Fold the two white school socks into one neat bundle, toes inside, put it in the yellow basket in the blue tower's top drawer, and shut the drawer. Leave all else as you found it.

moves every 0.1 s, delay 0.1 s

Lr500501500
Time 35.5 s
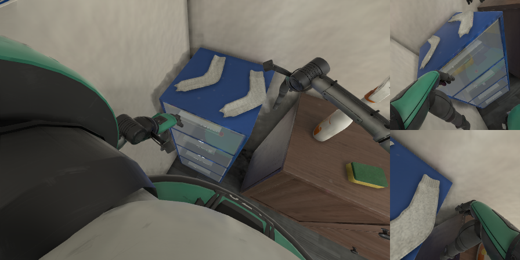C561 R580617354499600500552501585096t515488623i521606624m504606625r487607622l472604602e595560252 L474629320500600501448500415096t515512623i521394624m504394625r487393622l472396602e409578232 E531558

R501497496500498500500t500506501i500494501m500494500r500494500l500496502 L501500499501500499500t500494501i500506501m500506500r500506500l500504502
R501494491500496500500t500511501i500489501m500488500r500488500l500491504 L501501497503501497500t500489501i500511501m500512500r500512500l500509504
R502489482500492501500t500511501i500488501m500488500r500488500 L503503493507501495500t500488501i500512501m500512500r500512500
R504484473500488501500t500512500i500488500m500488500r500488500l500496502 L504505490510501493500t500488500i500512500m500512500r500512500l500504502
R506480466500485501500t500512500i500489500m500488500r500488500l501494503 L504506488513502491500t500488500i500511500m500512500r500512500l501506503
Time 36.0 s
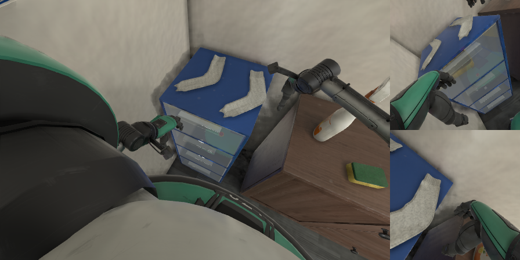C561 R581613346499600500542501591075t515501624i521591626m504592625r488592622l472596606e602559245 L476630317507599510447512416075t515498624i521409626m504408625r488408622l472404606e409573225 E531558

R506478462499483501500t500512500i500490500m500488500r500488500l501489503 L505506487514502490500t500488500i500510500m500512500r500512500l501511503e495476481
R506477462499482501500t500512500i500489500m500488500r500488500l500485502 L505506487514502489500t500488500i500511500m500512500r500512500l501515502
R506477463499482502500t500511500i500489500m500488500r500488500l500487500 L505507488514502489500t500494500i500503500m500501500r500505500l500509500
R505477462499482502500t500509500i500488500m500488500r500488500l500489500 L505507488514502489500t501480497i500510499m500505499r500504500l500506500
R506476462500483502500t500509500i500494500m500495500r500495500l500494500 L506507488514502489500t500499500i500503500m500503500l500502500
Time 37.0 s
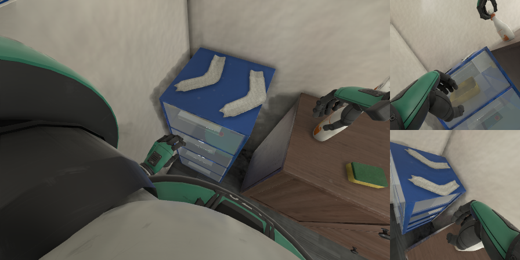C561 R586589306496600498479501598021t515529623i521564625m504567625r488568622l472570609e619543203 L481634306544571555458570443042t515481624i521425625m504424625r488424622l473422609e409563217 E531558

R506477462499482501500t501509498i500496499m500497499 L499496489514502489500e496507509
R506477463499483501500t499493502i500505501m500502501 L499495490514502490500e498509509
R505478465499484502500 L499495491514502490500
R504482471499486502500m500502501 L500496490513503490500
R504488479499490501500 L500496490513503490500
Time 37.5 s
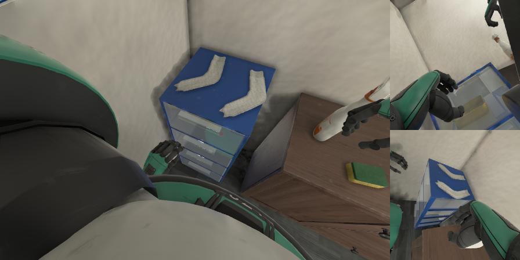C561 R589577287495600496451501587025t515527624i521567625m504567626r488568622l472570609e618534187 L481630301558545568471589465042t515482624i521425625m504424625r488424622l473422609e409568221 E531558

R502493489499495501500 L500497493511502492500
L500498496507501494500
L500499498504501497500
hold
L500500500500500500500
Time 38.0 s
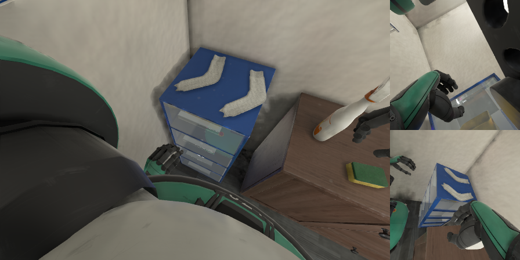C561 R589576284495600495447501585025t514527625i521567626m504567626r488568622l472570609e617533185 L481629298563531571479595477042t515482624i521425625m504424625r488424622l473422609e411572223 E531558

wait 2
R500503500 L500503500
R500511500e500512500 L500510500e500508502
R500519500e501523501 L500518500e500516503
R500526500e501530501 L500524500e500521504
R501525501e501528501 L500524500e501521504
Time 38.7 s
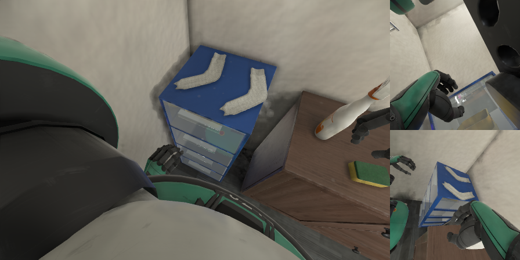C561 R588577283495600495447502585025t514527625i521567626m504567626r488568622l472570609e617536184 L480630297563531571479595477042t515482624i521425625m504424625r488424622l473422609e411573223 E531558

R501522500e501525501 L500522500e501520503
R500519499e501524500 L500520500e500518503
R499514499e501523501 L500515501e499515502
Re501516501 Le498509501
hold
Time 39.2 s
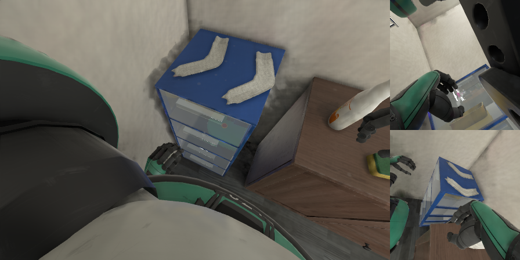C563 R586575280495600495447502585025t514527625i521567626m504567626r488568622l472570609e615536181 L478628294563531571479595477042t515482624i521425625m504424625r488424622l473422609e408570221 E531558

hold
hold
hold
hold
B500500504
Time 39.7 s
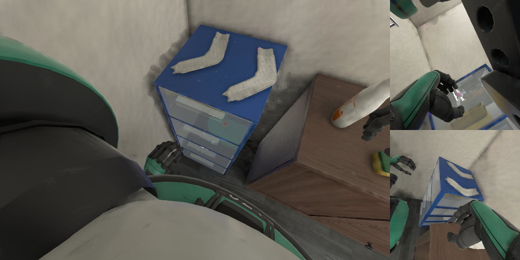C563 R586574279495600495447502585025t514527625i521567626m504567626r488568622l472570609e615535181 L478627294563531571479595477042t515482624i521425625m504424625r488424622l473422609e408569221 E531558

B500500512
B500500522
B500500531
R500500500 B500500541
B500500550
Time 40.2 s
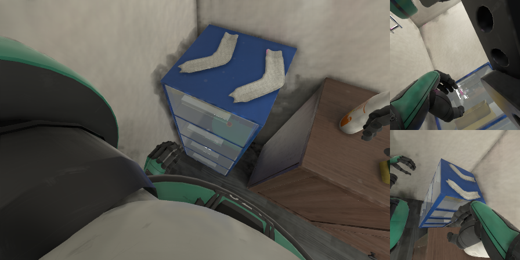C563 R586574279495600495447502585025t514527625i521567626m504567626r488568622l472570609e616535183 L478627294563531571479595477042t515482624i521425625m504424625r488424622l473422609e408569219 E531558

B500500557
B500500564
B499500570
B499500575
B500500578
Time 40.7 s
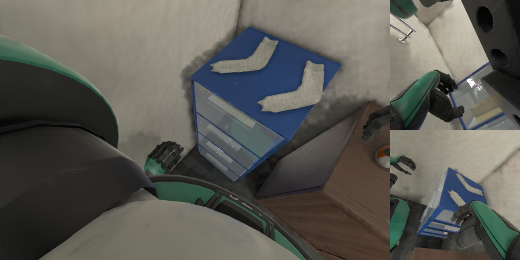C563 R586574279495600495447502585025t514527625i521567626m504567626r488568622l472570609e616535184 L478627294563531571479595477042t515482624i521425625m504424625r488424622l473422609e408569218 E531558

B500500580
B500500581
B500500581
B500500579
B499500576
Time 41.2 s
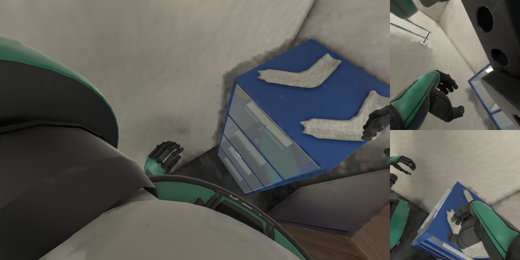C563 R586574279495600495447502585025t514527625i521567626m504567626r488568622l472570609e616535184 L478627294563531571479595477042t515482624i521425625m504424625r488424622l473422609e408569218 E531558

B499500572
B500500566
B500500559
B500500552
B500500544
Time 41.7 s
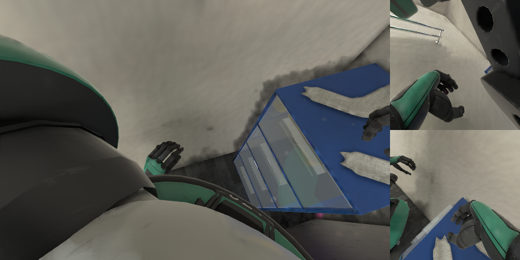C563 R586574279495600495447502585025t514527625i521567626m504567626r488568622l472570609e616535183 L478627294563531571479595477042t515482624i521425625m504424625r488424622l473422609e408569219 E531558

B500500534
B500500525
B500500515
hold
hold
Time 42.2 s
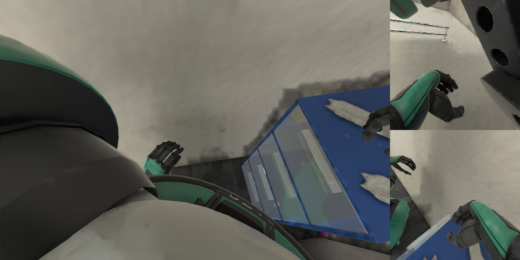C563 R586574279495600495447502585025t514527625i521567626m504567626r488568622l472570609e615535181 L478627294563531571479595477042t515482624i521425625m504424625r488424622l473422609e408569221 E531558

hold
hold
E489497
E465489
E432479
E399469
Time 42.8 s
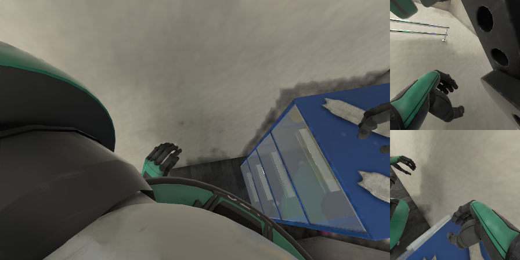C562 R583575285495600495441502580025t514527625i521567626m504567626r488568622l472570609e619536189 L474628291557531576481595476042t515482624i521425625m504424625r488424622l473422609e410569214 E527557

E375462
E363458
E365459
E382464
E411473
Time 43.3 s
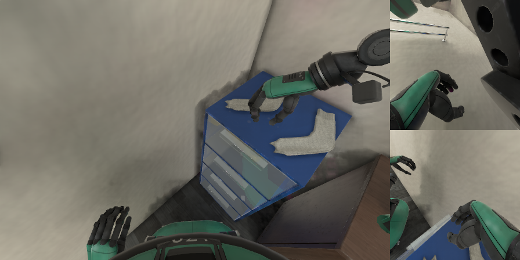C551 R534578322500600493404502527025t514527625i521567626m504567626r488568622l472570609e621539269 L444631260499531595500595469042t515482624i521425625m504424625r488424622l473422609e441572159 E489545

hold
hold
hold
hold
hold
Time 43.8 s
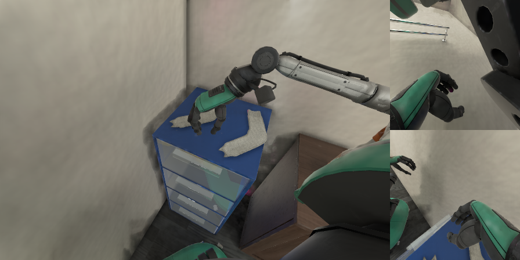C546 R511579327501600493400502503025t514527625i521567626m504567626r488568622l472570609e609540296 L439632245476531592507595470042t515482624i521425625m504424625r488424622l473422609e460574147 E475541

hold
hold
R496502506500498500500
R491504513500496500500
R485507523499494500500
R479510531499492500500
